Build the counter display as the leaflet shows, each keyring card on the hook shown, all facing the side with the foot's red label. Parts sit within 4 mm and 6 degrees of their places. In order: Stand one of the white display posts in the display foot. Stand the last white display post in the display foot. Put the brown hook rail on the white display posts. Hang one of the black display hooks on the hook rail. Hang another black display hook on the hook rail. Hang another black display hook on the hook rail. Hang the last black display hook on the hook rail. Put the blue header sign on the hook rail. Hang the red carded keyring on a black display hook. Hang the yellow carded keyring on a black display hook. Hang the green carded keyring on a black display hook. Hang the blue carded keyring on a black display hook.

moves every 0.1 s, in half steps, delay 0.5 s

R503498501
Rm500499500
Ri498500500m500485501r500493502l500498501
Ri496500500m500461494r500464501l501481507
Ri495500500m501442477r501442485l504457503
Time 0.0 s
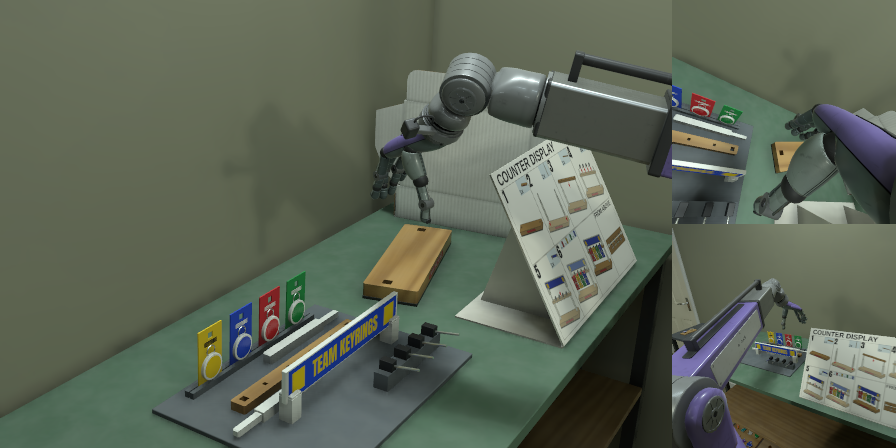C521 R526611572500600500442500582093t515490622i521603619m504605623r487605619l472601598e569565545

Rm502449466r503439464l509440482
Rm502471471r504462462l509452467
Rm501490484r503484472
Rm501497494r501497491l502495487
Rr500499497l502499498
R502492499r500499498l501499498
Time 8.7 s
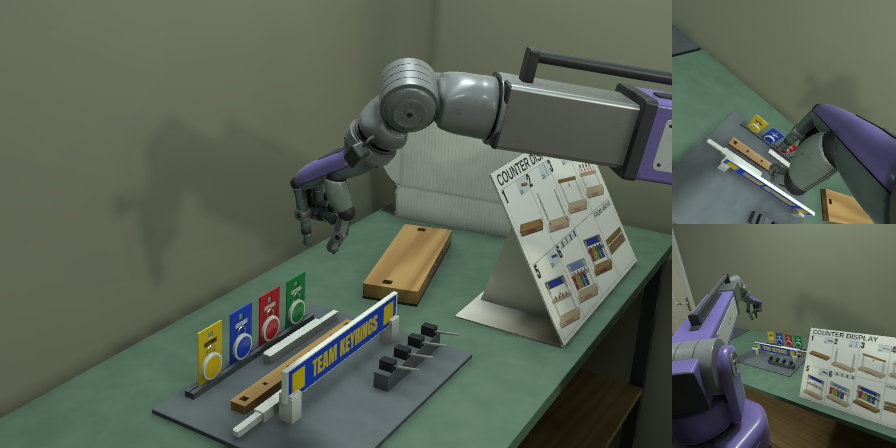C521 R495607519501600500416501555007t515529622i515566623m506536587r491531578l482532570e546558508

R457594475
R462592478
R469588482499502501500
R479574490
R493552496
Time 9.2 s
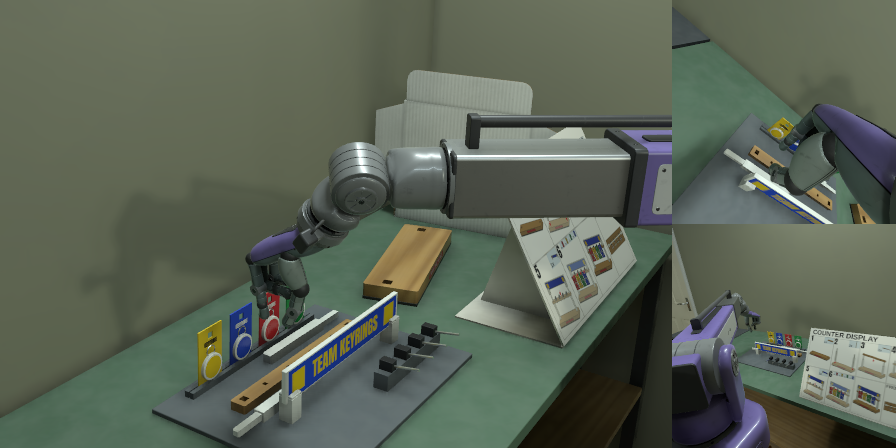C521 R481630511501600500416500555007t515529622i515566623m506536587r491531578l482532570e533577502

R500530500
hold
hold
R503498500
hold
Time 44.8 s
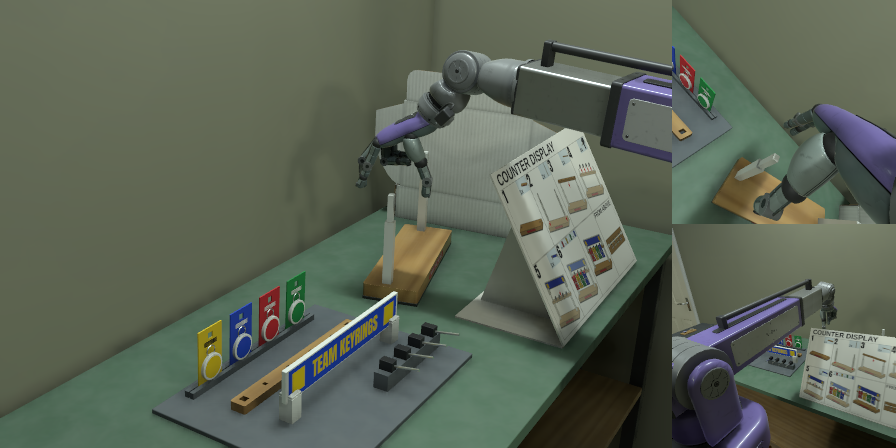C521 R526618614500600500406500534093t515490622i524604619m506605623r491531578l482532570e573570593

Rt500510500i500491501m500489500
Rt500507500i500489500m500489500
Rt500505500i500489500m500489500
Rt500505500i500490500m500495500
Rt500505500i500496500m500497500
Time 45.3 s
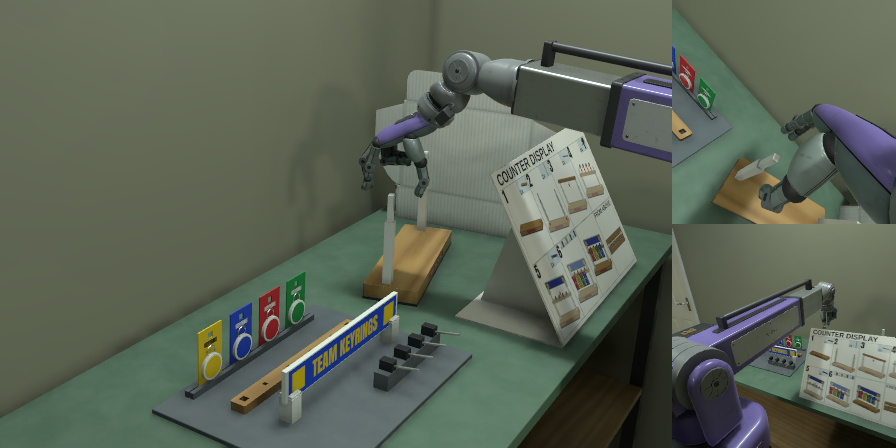C521 R526618614500600500406500534072t515504622i524592622m506591623r491531578l482532570e573570593

Rt500501500
Rt500500499i500497499m500496499r500500498l501500499
Rt500497500i500498500m500499500r500500499l500500501
Rt500501500
Rt500501500i500502500
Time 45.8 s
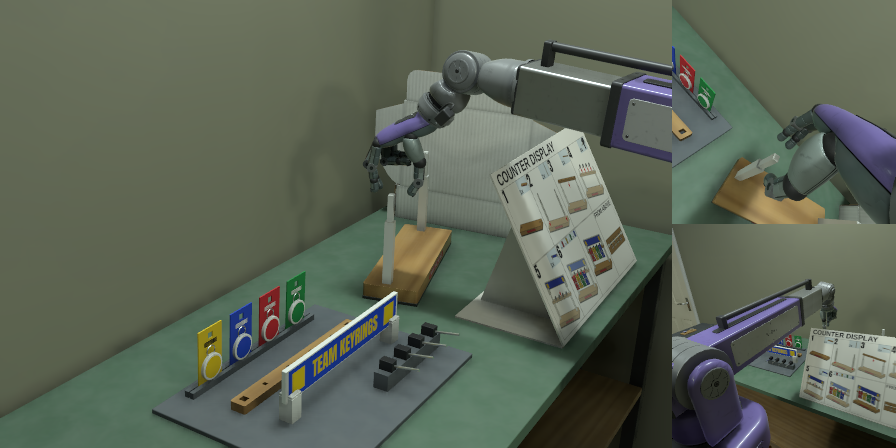C521 R526618614500600500406500534044t515516622i524576623m506574623r491531578l482532570e573570593

Rt500506500i500499500m500498500r500500499l501500499
Rt500502500i500499500m500501500r499500500l501500500
Ri500501500m501500500r499500500
Rt500501500i500501500m500501500r500500501
Rr501500500
Ri500499500
Rr500500499
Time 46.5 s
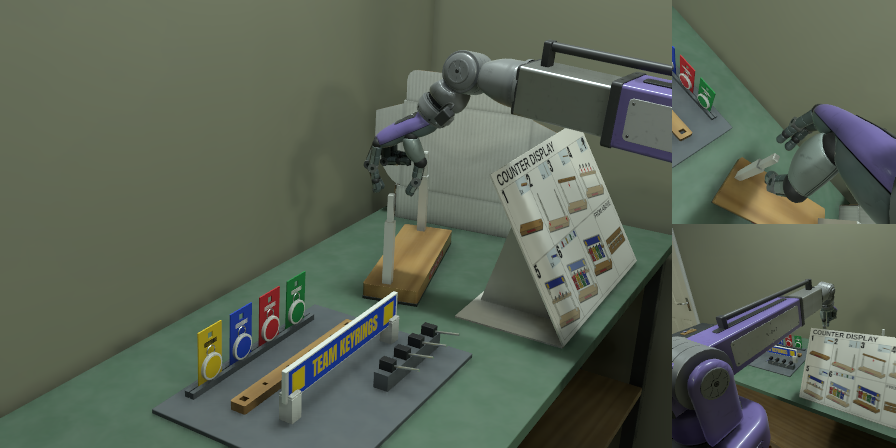C521 R526618614500600500406500534039t515519622i524574623m506572623r491531578l482532570e573570593

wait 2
R499482493
R492468480
R478460457500504500500
R466464436500508500500
R456484417500508500500
R451504409500508500500
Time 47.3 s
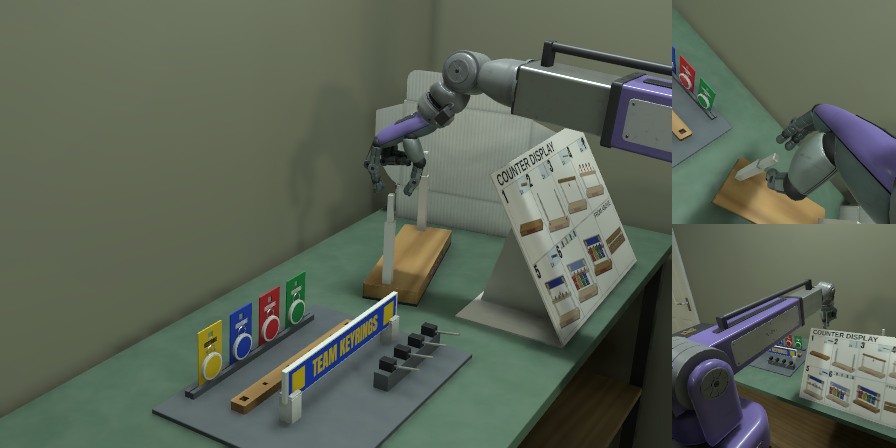C521 R526618614500600500406500534036t515521622i524573623m506573623r491531578l482532570e573570593

R451522409500510500500
R451532409500510500500
R455542413499508501500
R455546416499508501500
R458550419500508500500
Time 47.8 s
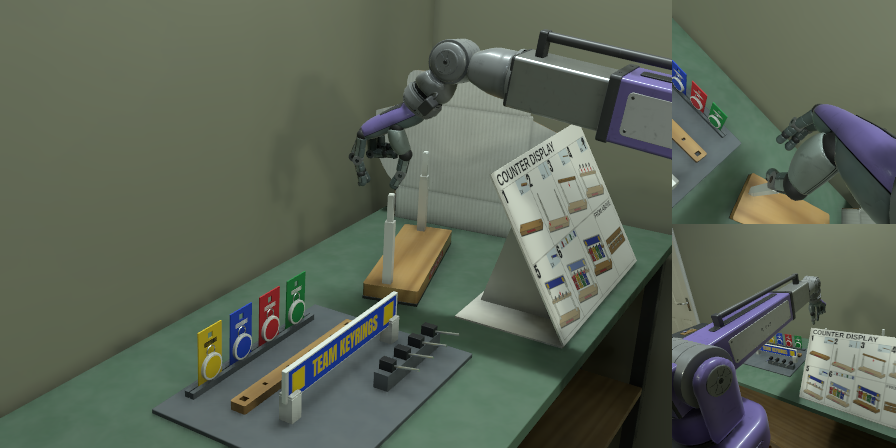C521 R518612599500600500408500538036t515522622i524573623m506573623r491531578l482532570e568564581

R458554419500508500500
R458558421499508501500
R460562424499508501500
R462568426500506500500
R464570431500506500500
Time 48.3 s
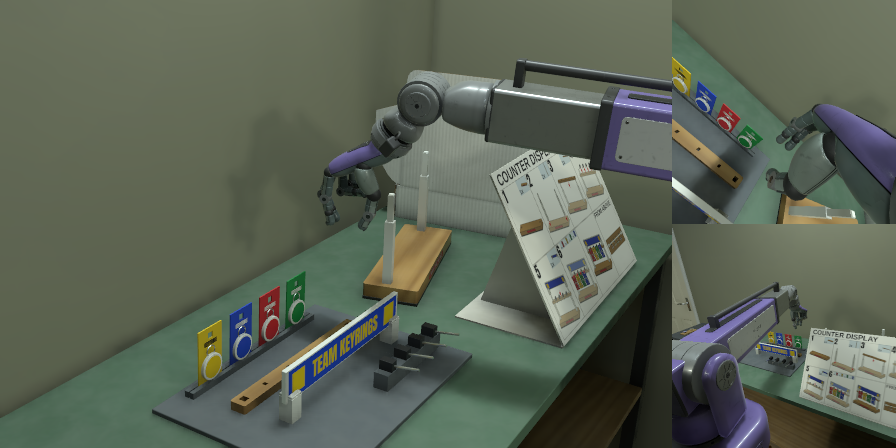C521 R505622577500600500411500546036t515522622i524573623m506573623r491531578l482532570e556571561

R469572441500506503500
R478570457
R491556476500502500500
R497540491
R500518500
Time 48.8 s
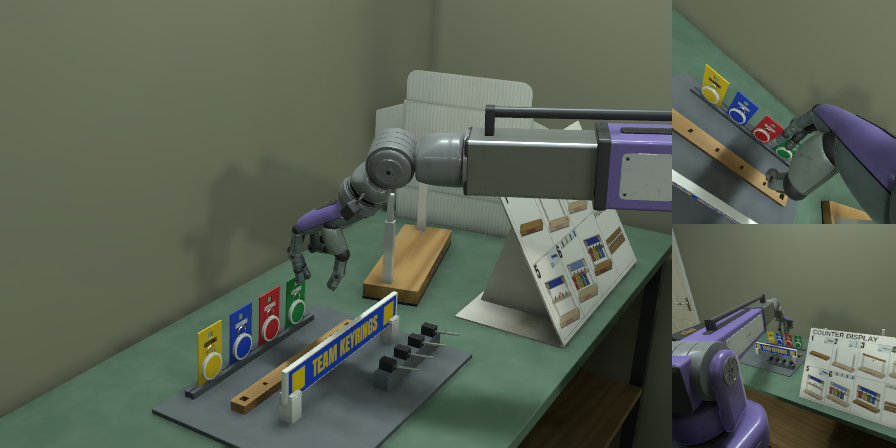C521 R494638557501600500415501552036t515522622i524573623m506573623r491531578l482532570e545585543

hold
R503498500
hold
hold
R503516503
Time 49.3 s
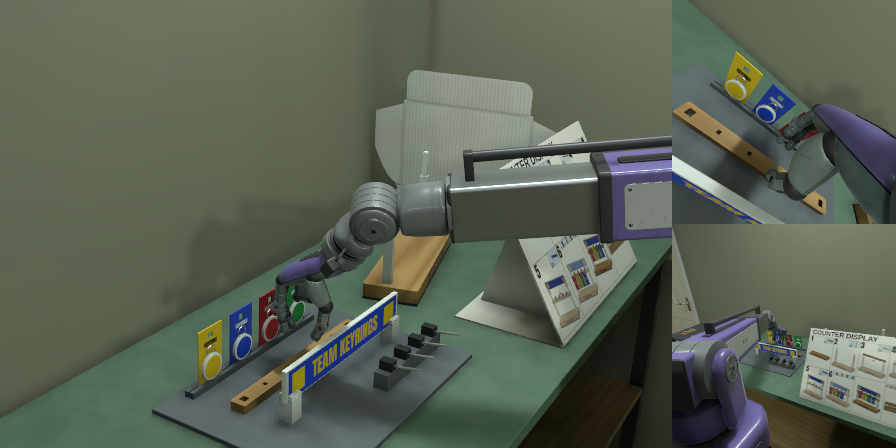C521 R489653549500600500416500554036t515522622i524573623m506573623r491531578l482532570e539598534

R503534503
R503546500
R503544500
R503538500
R501526501
R501514501
hold
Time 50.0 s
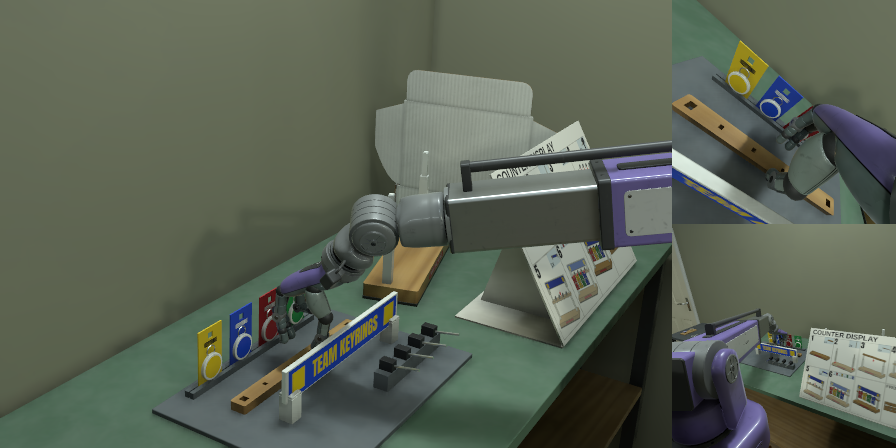C521 R489658550500600500416500554036t515522622i524573623m506573623r491531578l482532570e539602534

hold
hold
Rt499501500m501501500
hold
Rt499502500m500498500
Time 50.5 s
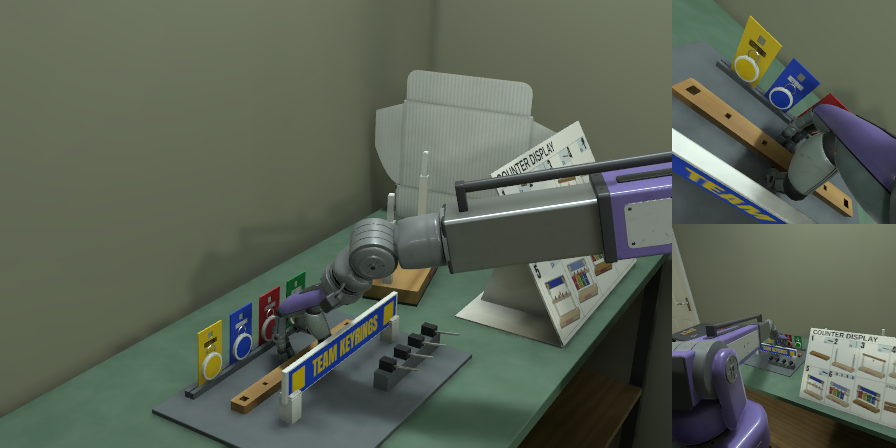C521 R489666549500600500416500554036t515522622i524573623m506573623r491531578l482532570e539609534

Rt500504500i500496500m500495500
hold
Rt500505500i500496500m500495500
Ri500496500m500495500
Rt500505500m500495500
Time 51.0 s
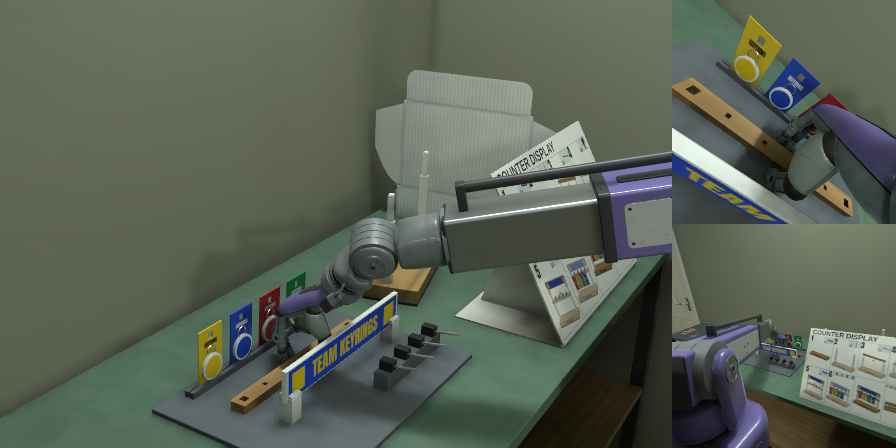C521 R489666549500600500416500554036t515522622i524573623m507573623r491531578l482532570e539609534

Rt500505500i500496500m500495500
Rt500505500i500496500m500495500
Rt500501500i500496500m500500499
Ri500496499m500501499
Rt500505499i500499500m500497499
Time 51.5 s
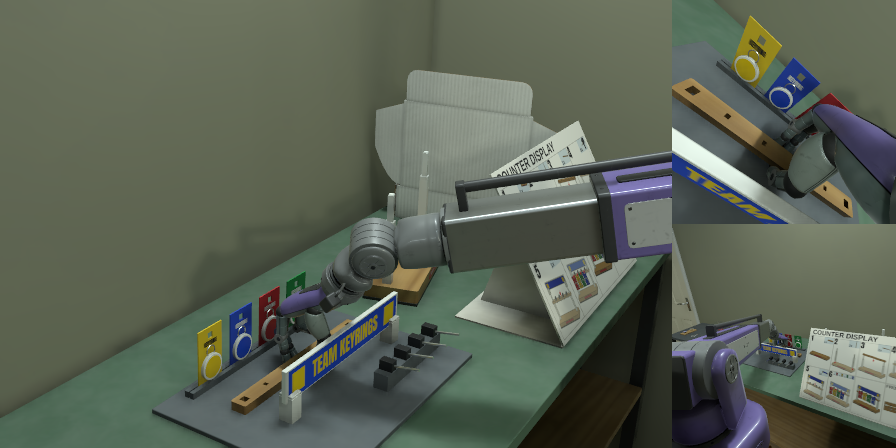C521 R489665549500600500416500554027t515524622i524567623m506566623r491531578l482532570e539609534

Rt500510498i499498500m500494499r500499497l500500498
Rt500512497i499497499r500499496l501499496
Ri499496499r500499496
Rt501511497m499494498r500499496l502500496
Rr500499496l502500496
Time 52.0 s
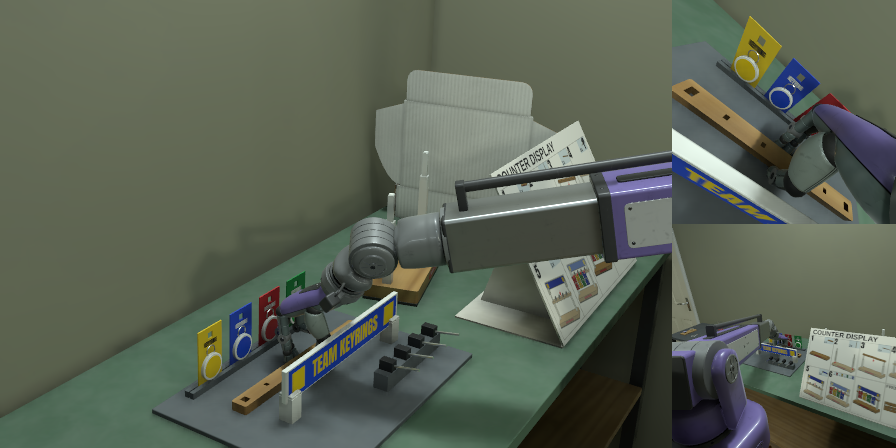C521 R489665549500600500416500554024t515525622i524563623m507564623r491531578l482532570e539609534

Rr500499496l501500496
Rr500499496l501499496
R501494501r500499496l500500497
R501482501r500499496l500500497
R501472501r500499496
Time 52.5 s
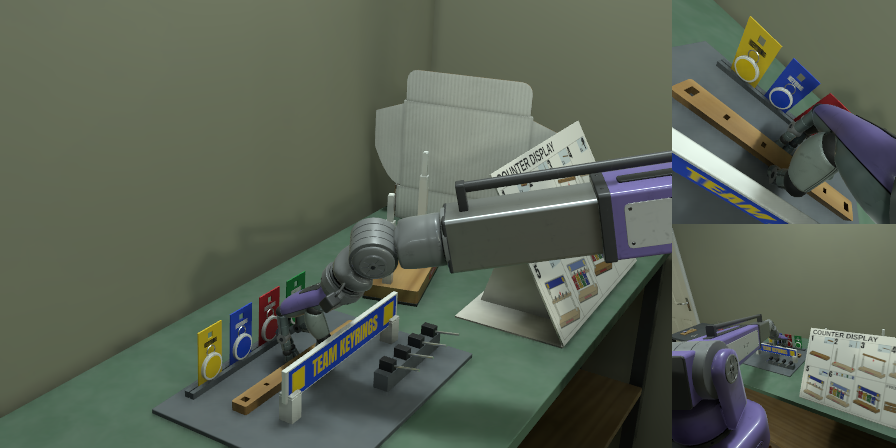C521 R489665549500600500416500554022t515526622i524563623m506563623r492530573l483531564e539609534

R504470501
R503478500r500500497
hold
hold
hold
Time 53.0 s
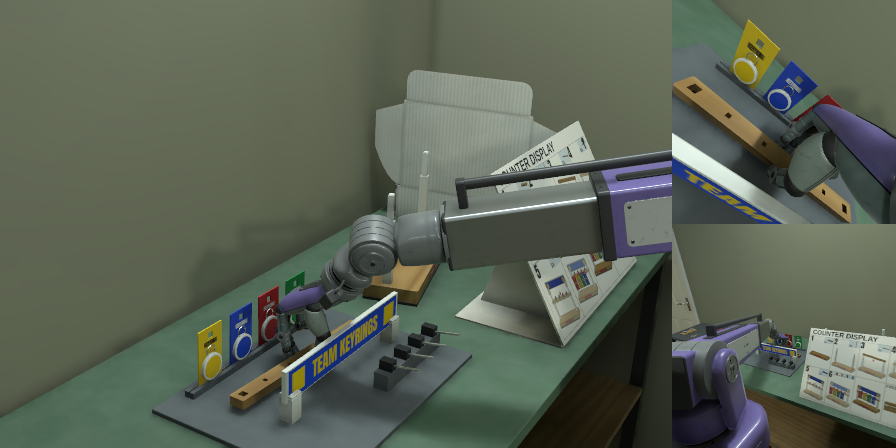C521 R489664549500600500416500554022t515526622i524564623m506563623r492528568l483531559e539608534

R506478506
R507454510
R512428521500498500500
R516410531
R520402541500496500500
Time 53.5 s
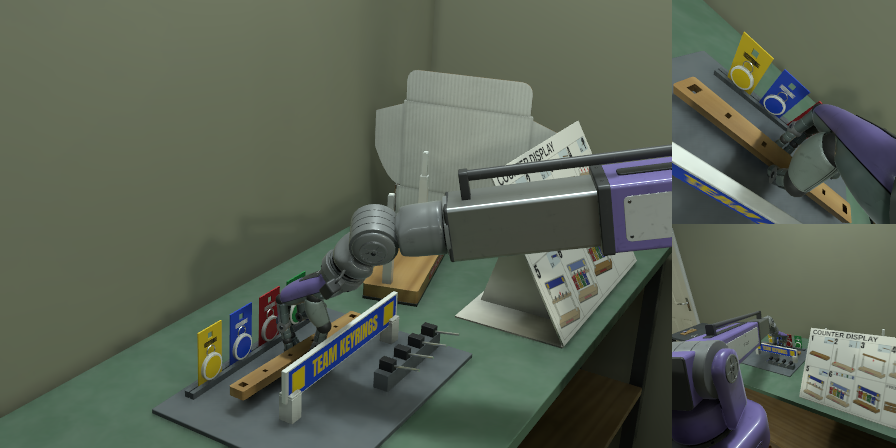C521 R489660549500600500416500554022t515526622i524564623m506563623r492528566l483531558e539605534

R522398546
R526400553500496500500
R530402557500494500500t500510498r500501498
R531408564500494500500
R534414570501494501500
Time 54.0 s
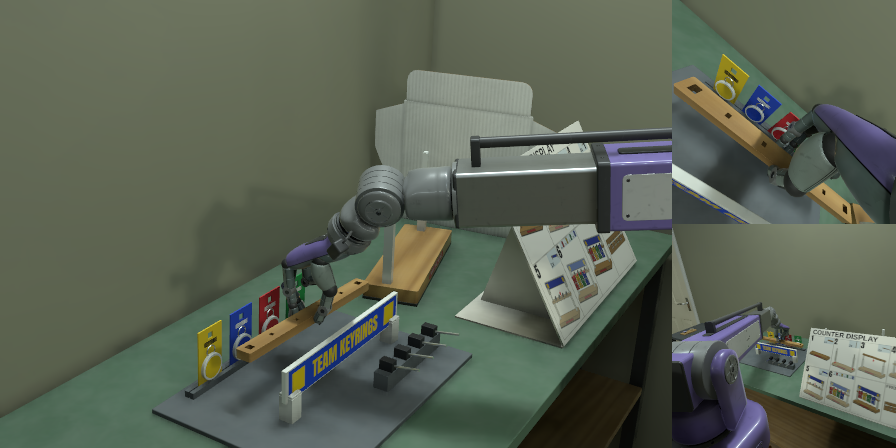C521 R492645554500600500415500553022t515526622i524564623m506563623r492528566l483531558e542594537

R537422576501494501500
R541428583500492500500
R542438590500492500500
R545448593500492500500
R546456597500492500500
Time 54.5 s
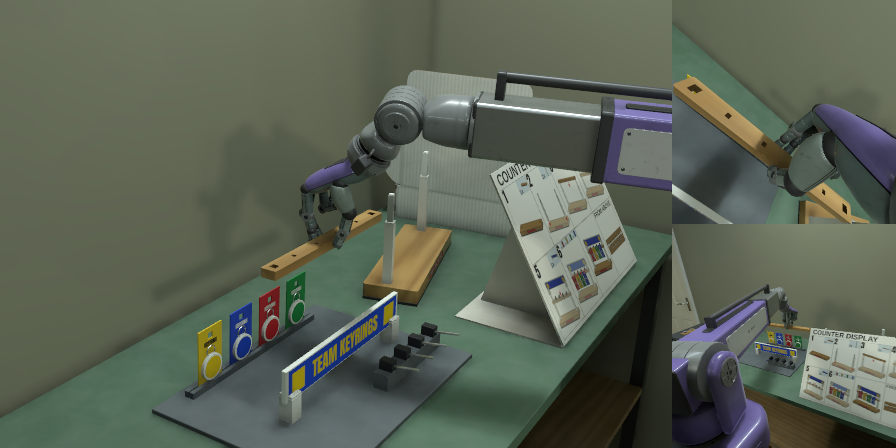C521 R498621569500600500413500549022t515526622i524564623m506563623r492529566l483531558e548573550

R549462600501492499500
R549470603501492499500
R550478601500492500500
R549484603501492501500
R550488604503492500500
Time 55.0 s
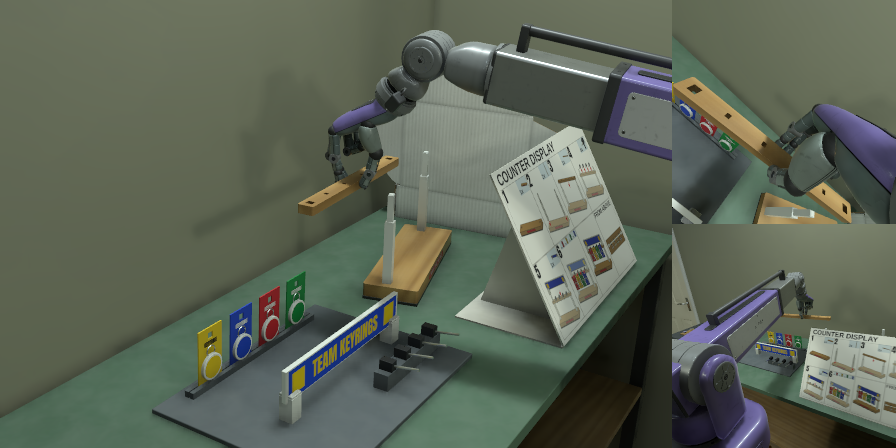C521 R509605590500600500410499543022t515526623i524564623m506563623r492529566l483531558e557560568

R550496604501492499500t499510497m500493497r499500498
R552504603500490500500
R549516600501490501500
R546526594503492500500
R538546577501494499500
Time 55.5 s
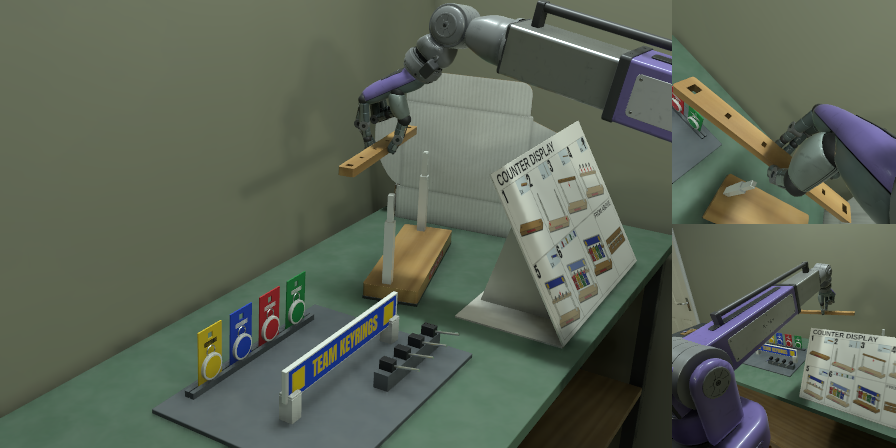C521 R521600616499600501407499536022t515526623i524564623m506563623r492529566l483531558e567554592

R530562557
R515558530
R507542510501500501500
R501520499
hold
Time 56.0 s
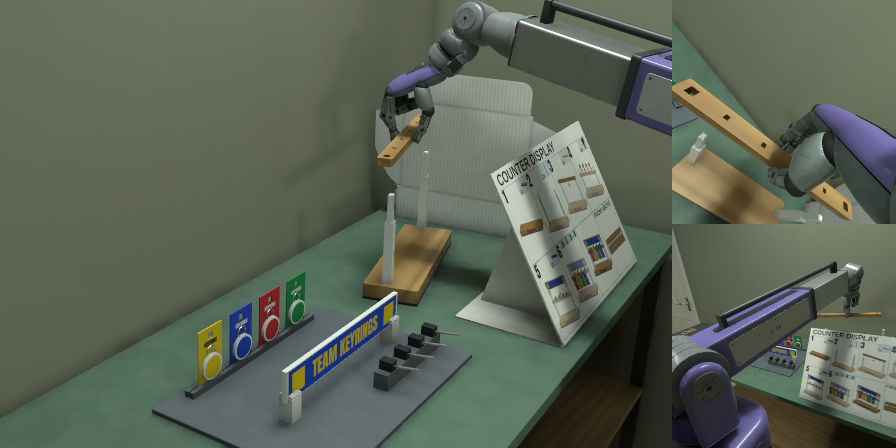C521 R533604642500600502404499529022t515526622i523563623m507563623r492529565l483531558e577556616

R501498499
hold
Rt501510497
R501500499
R501506499499502499500
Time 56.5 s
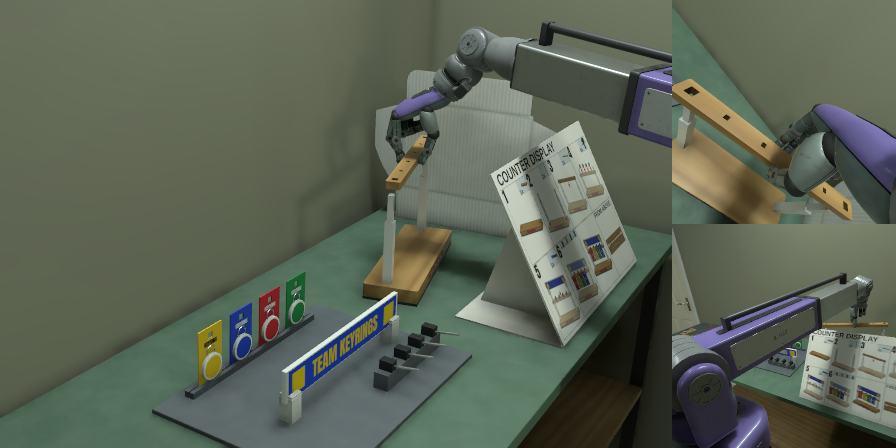C521 R535615647499600502404499527022t515526622i523563623m507563623r492529565l483531558e580567623

R501510499499504499500
R501508499497504500500
R501504499
R501502499
hold
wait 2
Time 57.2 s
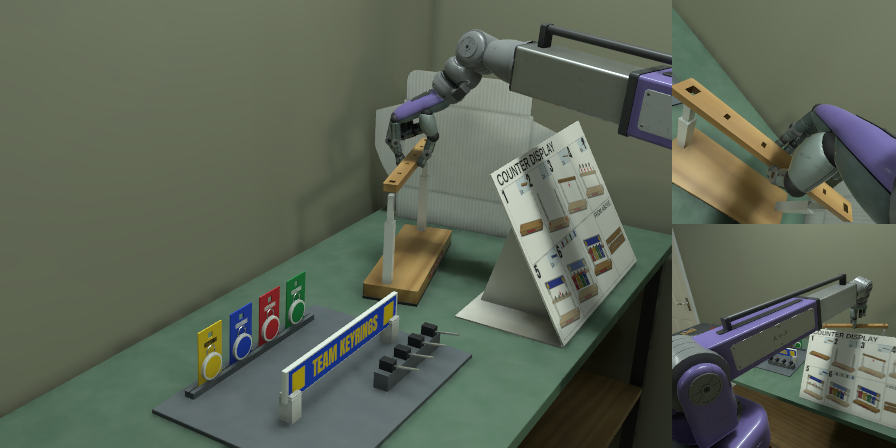C521 R535617647500600501404500529022t515526622i523563623m507562623r492529565l483531558e580568623

R503500500500498500500
R503504500
R503508500500498500500
R501508499
hold
hold
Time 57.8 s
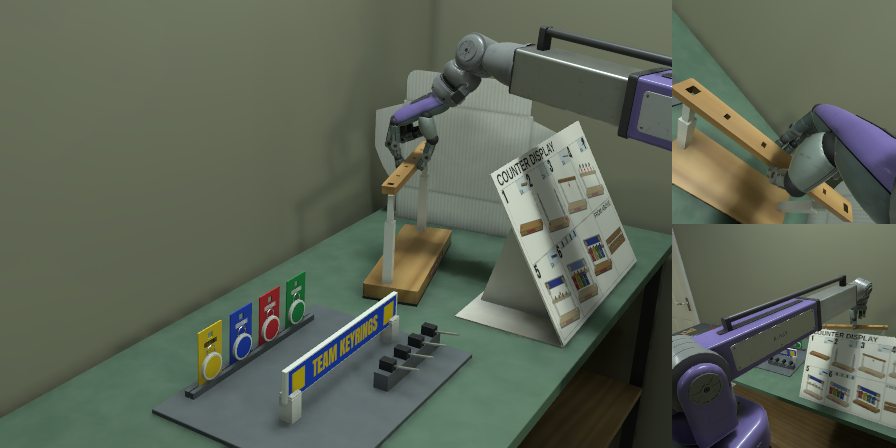C521 R535618647500600500405500530022t515526622i523563623m507562623r492529565l483531558e580569623

hold
hold
R503508500
R503518500
R503528500
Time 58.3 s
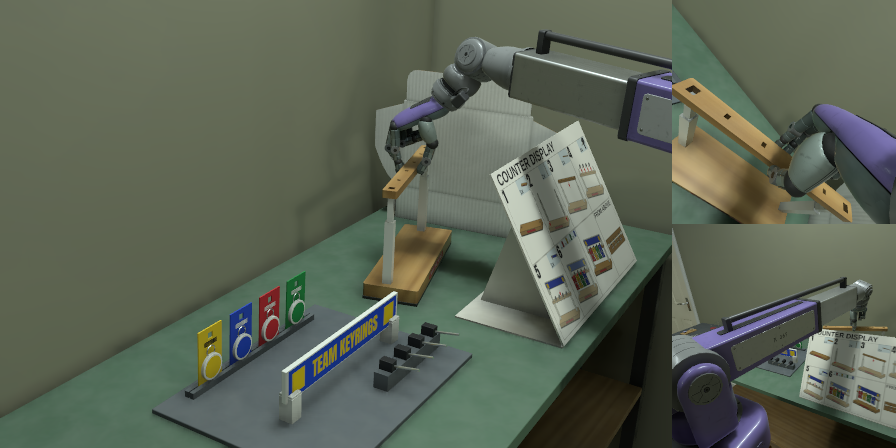C521 R535620647500600500404500528022t515526622i523563623m507562623r492529565l483531558e579571624

R503532500
R503534500
R501530499
R501524499
R501518499
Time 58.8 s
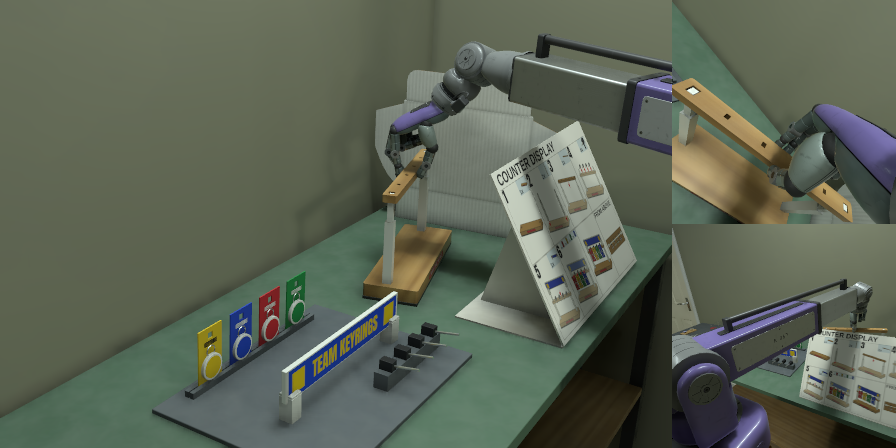C521 R535622647500600500404500528022t515526622i523563623m507562623r492529565l483531558e580572624

R503508500
hold
hold
Rt500505499i500499500m500497499r500500499
R501500499t499500500i500499500m499500500r500500499l501500500
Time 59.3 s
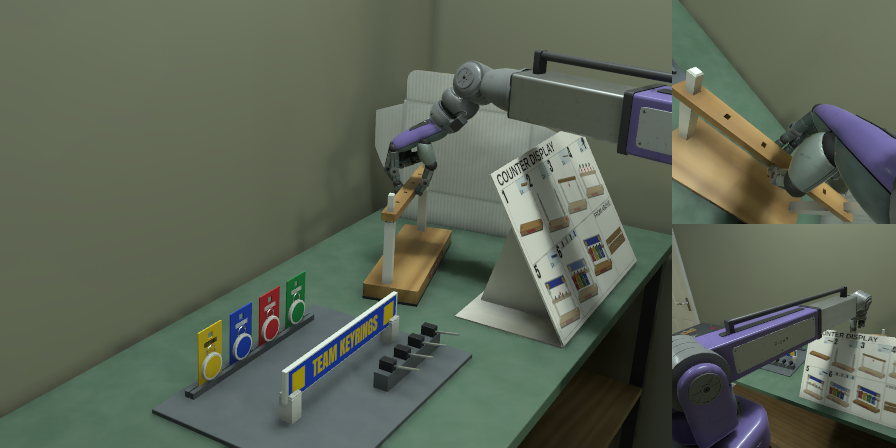C521 R535630647500600500404500528022t515526622i523563623m507562623r492529565l483531558e580579624

Rt500499500i500501500m500501500r499500500l499500500
Rr499500500l500500501
Rt500499500i500502500m500501500r500500499l500500501
Rm500501500r501500500l501500500
Rt500495500i500505500m500505500l501500501
Ri500507500m500509500r500501506l500500502
Rt500497500i500507500r499501507l500501509
Rt500501500r499502509l500501507
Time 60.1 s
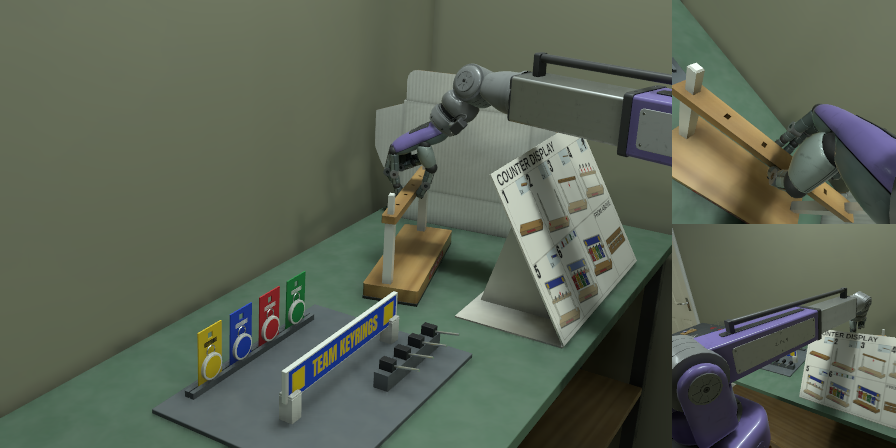C521 R535631647500600500404500528025t515524622i524564623m506564623r491529566l482531558e580580624

Rt500501500r499502506l500501507
Rr500501503l500501502
Rr500501502l500501502
Rl500501502
Rl500500504
